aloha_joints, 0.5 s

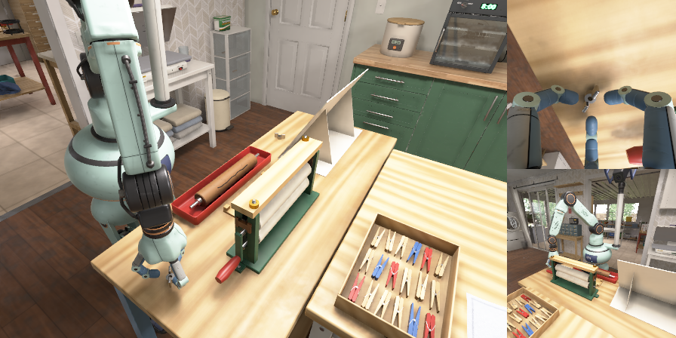R joints 27 40 114 6 21 -80, 389 -208 24, 0 0 -100, 69 73 0, 41, tips 0 -29 132, 25 14 132, -25 15 132. Torso joints 315. Base. Camera 754 -429 598, -45 68 -58, 83 56 2
[0.477, 0.704, 1.995, 0.104, 0.373, -1.389, 0.29, 0.000, -0.029, 0.132, 0.025, 0.014, 0.132, -0.025, 0.015, 0.132, 0.315, 0.000, 0.000, 0.000]

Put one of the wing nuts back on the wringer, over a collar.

[0.475, 0.760, 1.982, 0.117, 0.329, -1.401, 0.19, 0.000, -0.021, 0.132, 0.018, 0.011, 0.132, -0.018, 0.010, 0.132, 0.315, 0.000, 0.000, 0.000]
